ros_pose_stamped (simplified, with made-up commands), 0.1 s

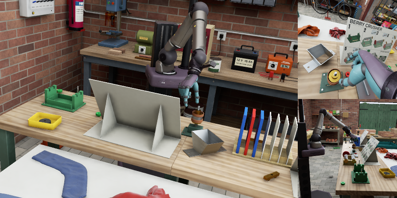R 611 14 167, 27 18 -95, 59 -81 2, 47, tips 15 4 125, 15 90 125, 6 44 74, -10 40 66, -21 40 59. Base. Camera 1991 -454 733, -91 17 -37, 15 98 9
pose: {position: {x: 0.6105, y: 0.0141, z: 0.1666}, orientation: {x: -0.938, y: -0.305, z: -0.158, w: 0.042}}
gripper: {position: 0.0475}
thumb: {thumb_x: 0.0147, thumb_y: 0.0041, thumb_z: 0.1248}
index: {index_x: 0.0146, index_y: 0.0896, index_z: 0.1255}
middle: {middle_x: 0.0063, middle_y: 0.0436, middle_z: 0.0739}
ring: {ring_x: -0.0099, ring_y: 0.0399, ring_z: 0.0660}
little: {little_x: -0.0211, little_y: 0.0396, little_z: 0.0591}
base: {forward: 0.0000, left: 0.0000, turn_left: 0.000}

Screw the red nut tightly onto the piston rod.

pose: {position: {x: 0.6098, y: 0.0080, z: 0.1701}, orientation: {x: -0.934, y: -0.325, z: -0.145, w: 0.039}}
gripper: {position: 0.0473}
thumb: {thumb_x: 0.0147, thumb_y: 0.0042, thumb_z: 0.1248}
index: {index_x: 0.0146, index_y: 0.0901, index_z: 0.1253}
middle: {middle_x: 0.0063, middle_y: 0.0436, middle_z: 0.0740}
ring: {ring_x: -0.0100, ring_y: 0.0400, ring_z: 0.0659}
little: {little_x: -0.0216, little_y: 0.0396, little_z: 0.0584}
base: {forward: 0.0002, left: 0.0000, turn_left: 0.001}
